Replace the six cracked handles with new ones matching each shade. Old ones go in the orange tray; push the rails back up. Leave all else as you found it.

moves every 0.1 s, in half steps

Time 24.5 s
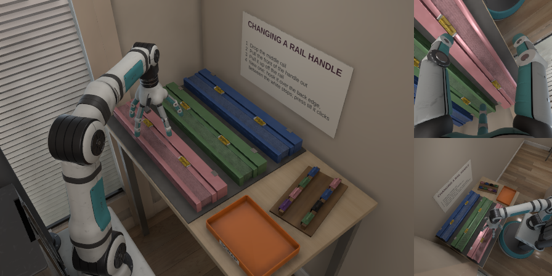C543 R452704490500600500441500581158t500410647i585472647m553573647r447573647l415472647e429635391

R501498497
R501496497
R501490497e500490500
R499480498e500480500
R499470498e500470500
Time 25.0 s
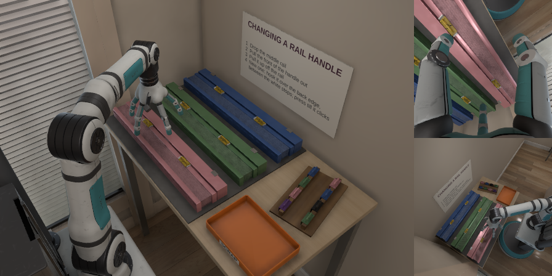C543 R452702490500600500441500581158t500410647i585472647m553573647r447573647l415472647e429633391

R501462497e500464500
R501454497e500460500
R499448496e500458500
R499446496e500458500
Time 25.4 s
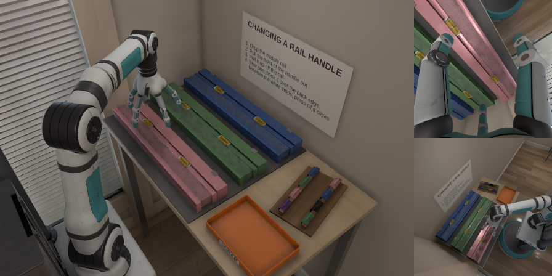C543 R452694490500600500441500581158t500410647i585472647m553573647r447573647l415472647e429625391

R499452498e500458500
R500458500e501458502
R501458497e501458502
R501456497e500458500
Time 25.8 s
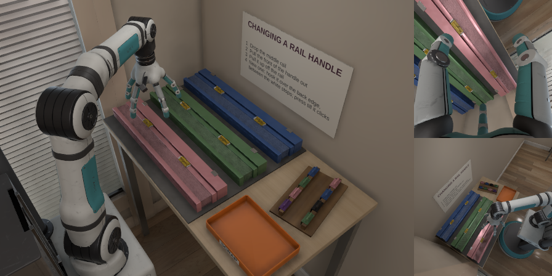C543 R452683490500600500441500581158t500410647i585472647m553573647r447573647l415472647e429615391

R501454497e500458500
R501458497e501458502
R501458497e500458500
R501458497e500458500
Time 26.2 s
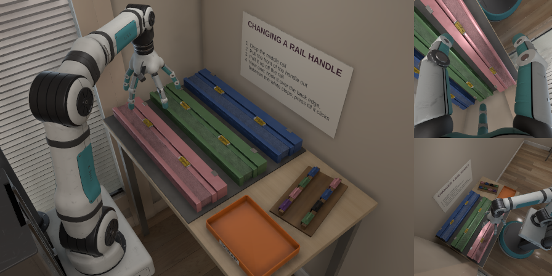C543 R452674490500600500441500581158t500410647i585472647m553573647r447573647l415472647e429606391

R499456498e500458500
R499454498e500458500
R501456497e500458500
R499458496e500458500
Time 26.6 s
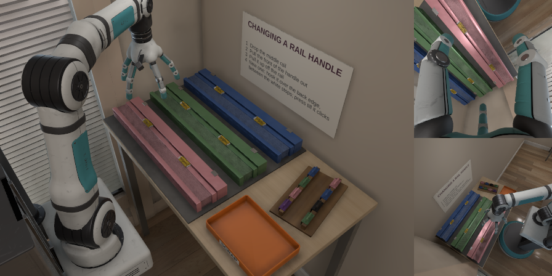C543 R452665490500600500441500581158t500410647i585472647m553573647r447573647l415472647e429597391

R499456496e500458500
R501456497e500458500
R501458497e501458502
R501458497e501458502
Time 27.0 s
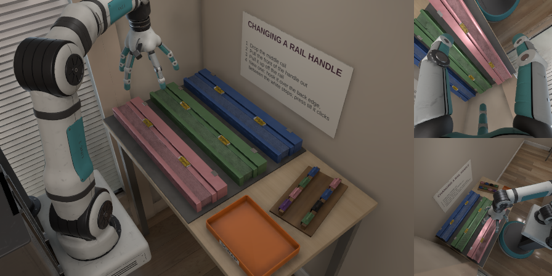C543 R452656490500600500441500581158t500410647i585472647m553573647r447573647l415472647e429588391

R501456497e501458502
R501456497e500458500
R501456497e500458500
R498456497e500458500
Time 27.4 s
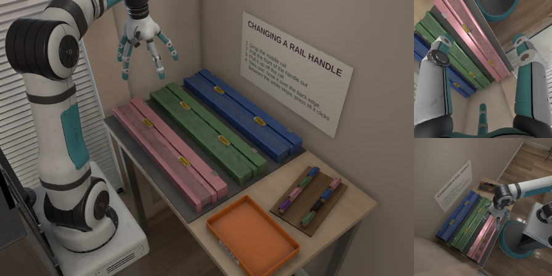C543 R452646490500600500441500581158t500410647i585472647m553573647r447573647l415472647e429579391

R498462497e500458500
R501470497e501460502
R501480497e501474502
R501490497e500490500
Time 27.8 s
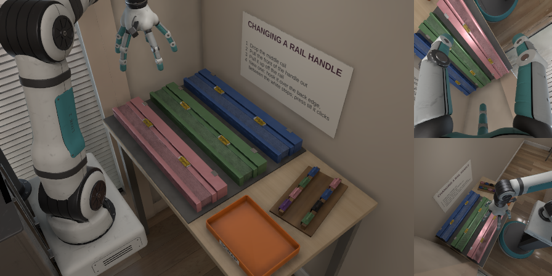C543 R452640490500600500441500581158t500410647i585472647m553573647r447573647l415472647e429571391

hold
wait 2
Ri503499499l497499499
Ri511497495l489497495
Ri514496493l486496493
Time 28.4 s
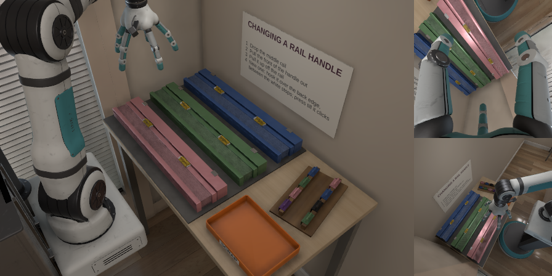C543 R452640491500600500441500581158t500410647i591470644m553573647r447573647l409470644e429571391

Ri521493486l479493486
Ri517494488l483494488
hold
Ri507498494l493498494
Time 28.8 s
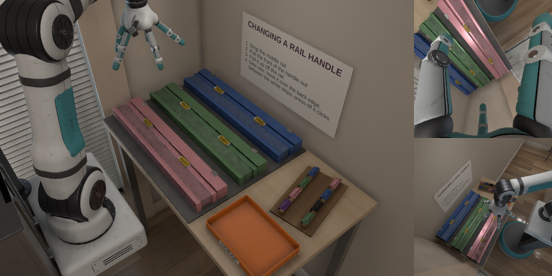C543 R452640491500600500441500581158t500410647i611464631m553573647r447573647l389464631e429571391

hold
R499498496t500501500
R506504487500512500500t500504500m498497500r502497500
R513514477500526500500t500507500m496494500r504494500
R521524467500544500500t500510500m494492500r506492500
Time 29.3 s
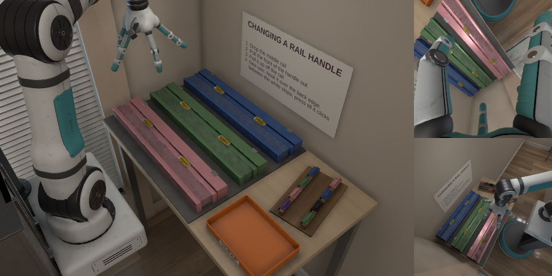C543 R454642488500600500449500586156t500414647i612464631m551570647r449570647l388464631e429570390

R527532458500560500500t500510500m494491500r506491500
R529534453500566500500t500509500m494491500r506491500
R529536453500568500500t500506500m494491500r506491500
R530536454502568499500t500505500m493491500r507491500
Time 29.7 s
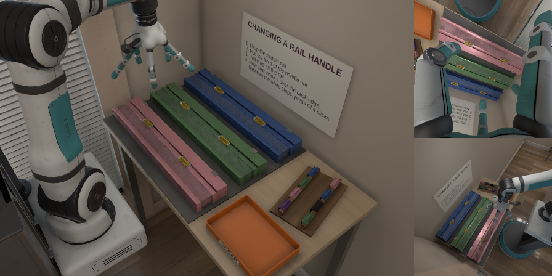C543 R460649479500600500494500600130t500426647i612464631m543559647r457559647l388464631e428570384

R531536453500568500500t500505500m493491500r507491500
R530536451500568500500t500506500m493491500r507491500
R529536453500566500500t500507500m494491500r507491500
R528532455500562500500t500508500m493491500r507491500
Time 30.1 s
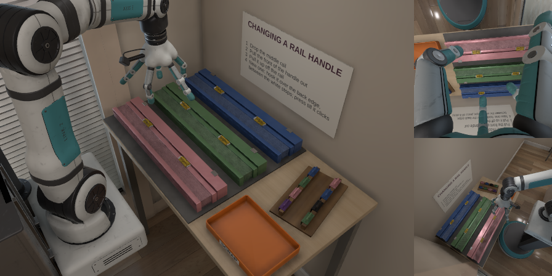C543 R465657471500600500538500592111t500432647i612464631m536549647r464549647l388464631e427569379

R526530459500558500500t500509500m493491500r507491500
R520524468499546498500t500509500m493491500r507491500
R513516477499532498500t500508500m493490500r507490500
R507508486500518500500t500508500m493490500r507490500
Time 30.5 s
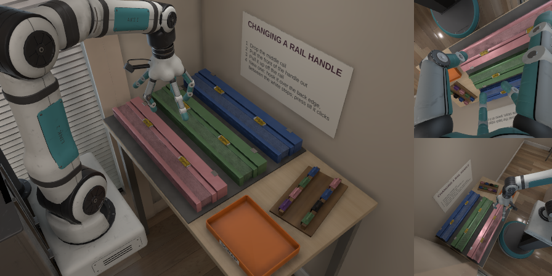C543 R471663463500600500572500569083t500444647i612464631m527538647r473538647l388464631e426569377

R504504492t500509500m493490500r507490500
R502500496t500511500m493490500r507490500
Rt500511500m493490500r507490500
Rt500512499
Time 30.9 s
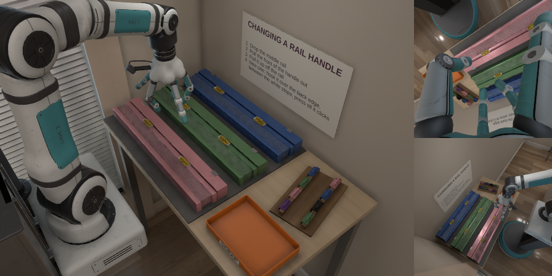C543 R471664463500600500574500567060t500454647i612464631m520528647r480527647l388464631e426569377

Rt500511499m496495499r504495499
Rt500511499m497496499r503496499
Rt500511500
Rt500501500
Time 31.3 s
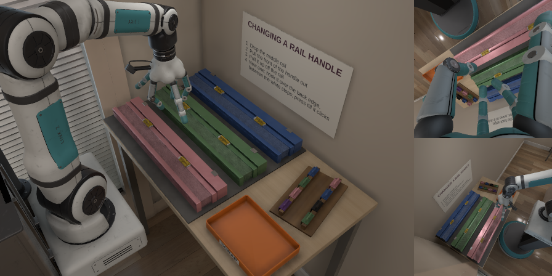C543 R471664463500600500574500567038t500469646i612464631m515520646r485520646l388464631e426569377

Rt500510495i499500500m493490495r507490495l501500500
Rt500501500i501499499m500500501r500500501l499499499
R501498494t500502501i502499498m501501501r499501501
Rt500499503
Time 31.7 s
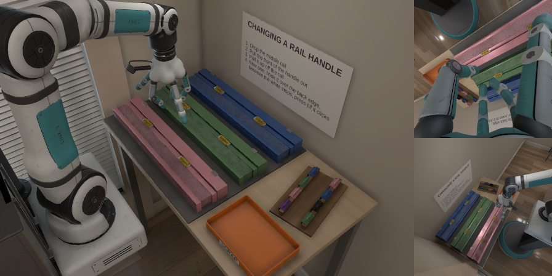C543 R471664462500600500574500567030t500473645i611464631m513518646r487518646l390464631e426569377

Rt500501501m501501500r499501500
Rt500510495i499500501m494492495r505492495l501501501
Rt500502500i501500499m500501500r499501500l499500499
B502502500
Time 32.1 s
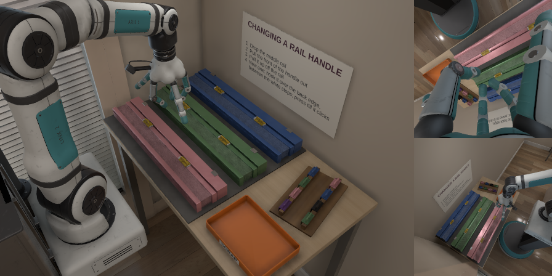C543 R471664462500600500574500567022t500479644i612463630m511515644r489515644l389464631e426569377

Ri501500499 B509509500
Rm502502501 B519519500
Ri502499498 B527527500
R503502508 B528528500
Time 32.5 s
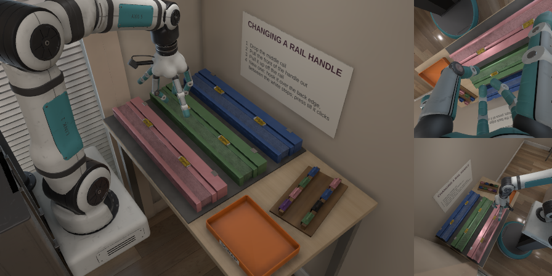C543 R473664471500600501574500567032t500476646i611464631m514519646r485519646l387463629e427569386

B521522500
Ri501500499 B510510500
hold
hold
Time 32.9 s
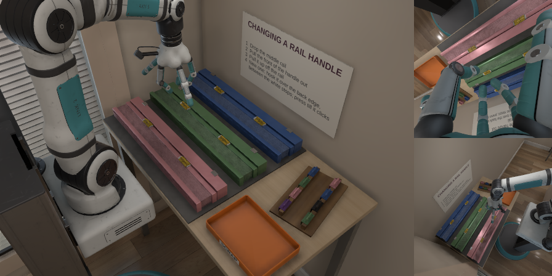C543 R474664480500600500574500567032t500476647i613463629m514519646r485520646l387463629e428569394

hold
hold
hold
hold
